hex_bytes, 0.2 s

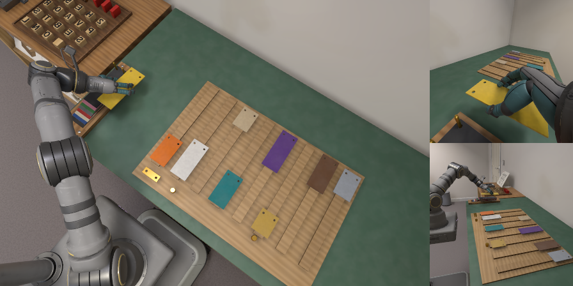R -258 743 467, 39 75 53, 87 -11 -48, 49, tips 12 7 104, 18 64 106, 3 73 106. Base. Camera 1702, 4 94 34, 100 -4 0

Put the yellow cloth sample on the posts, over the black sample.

801800800800800800940800800800800800800800800800800900802
